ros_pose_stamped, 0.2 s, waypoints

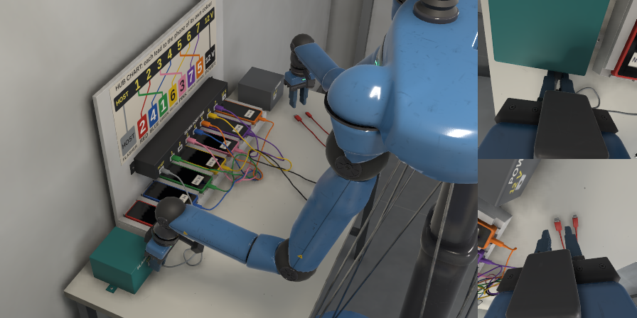R 478 -587 850, 0 0 -100, -60 -80 0, 30. L 547 219 831, 25 0 -97, 1 -100 0, 15. Base. Camera -90 1055 2106, 33 -68 -66, -90 -44 1
right_pose: {position: {x: 0.4780, y: -0.5868, z: 0.8497}, orientation: {x: 0.948, y: -0.317, z: -0.001, w: 0.001}}
right_gripper: {position: 0.0298}
left_pose: {position: {x: 0.5467, y: 0.2185, z: 0.8308}, orientation: {x: -0.992, y: -0.003, z: -0.127, w: 0.001}}
left_gripper: {position: 0.0148}
base: {forward: 0.0000, left: 0.0000, turn_left: 0.000}

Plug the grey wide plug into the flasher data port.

right_pose: {position: {x: 0.4777, y: -0.5870, z: 0.8500}, orientation: {x: 0.948, y: -0.317, z: -0.001, w: 0.001}}
left_pose: {position: {x: 0.5463, y: 0.2180, z: 0.8304}, orientation: {x: -0.992, y: -0.003, z: -0.129, w: 0.001}}
left_gripper: {position: 0.0000}
base: {forward: 0.0003, left: 0.0000, turn_left: 0.000}
